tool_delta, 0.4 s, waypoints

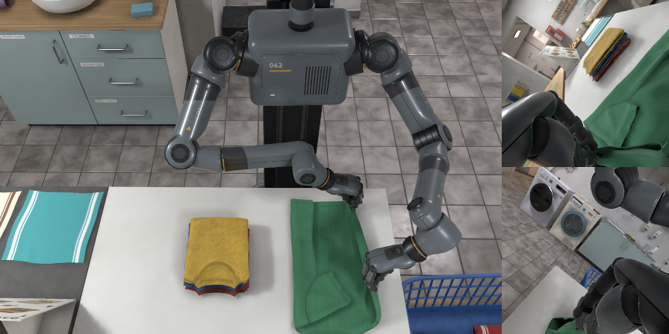R 263 1226 806, 21 98 0, 98 -21 -2, 0, tips 14 40 123, 24 49 124, 6 51 126, -13 47 121. L 277 1166 516, -16 95 -26, 99 17 1, 0, tips 15 -37 124, 24 -48 124, 6 -48 125, -13 -48 121. Base. Camera 1284, -2 80 60, 100 3 0

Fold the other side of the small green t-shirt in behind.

R500482497491501500500t509537480i498479489m500485491r500501500 L503454508484501510501t508460479i498522489m500512493r500500500 B500500500
